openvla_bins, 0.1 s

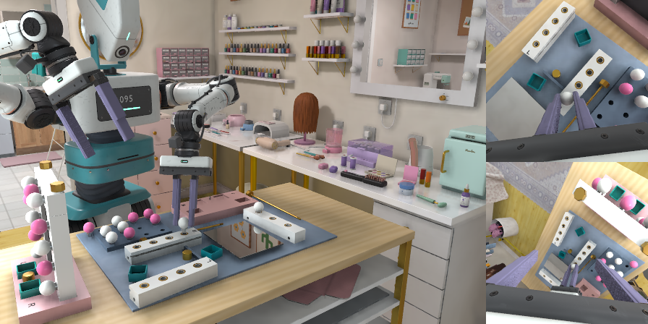R -287 -39 875, 43 88 20, -78 25 58, 128. L -152 152 1069, -3 100 -8, -100 -3 8, 27. Base. Camera 503, 1 -96 -27

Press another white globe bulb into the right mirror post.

128 128 128 128 128 128 255 128 131 129 128 128 128 0 128 128 128
